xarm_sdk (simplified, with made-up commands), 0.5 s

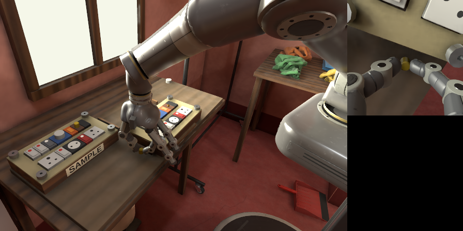R 466 348 57, 0 0 -100, -82 -57 0, 10, tips 0 -17 175, 30 109 169, 0 16 177, -30 111 168. Camera 4 662 566, 59 -57 -57, -66 -75 7
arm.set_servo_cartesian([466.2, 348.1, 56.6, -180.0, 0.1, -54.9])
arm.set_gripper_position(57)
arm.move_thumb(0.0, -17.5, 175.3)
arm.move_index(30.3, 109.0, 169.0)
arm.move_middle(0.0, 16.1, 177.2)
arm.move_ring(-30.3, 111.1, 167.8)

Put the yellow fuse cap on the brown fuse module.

arm.set_servo_cartesian([500.0, 286.8, 122.1, -180.1, 0.2, -51.8])
arm.set_gripper_position(0)
arm.move_thumb(0.0, -7.0, 171.5)
arm.move_index(30.3, 97.9, 174.8)
arm.move_middle(0.0, 0.3, 170.9)
arm.move_ring(-30.3, 99.0, 175.2)
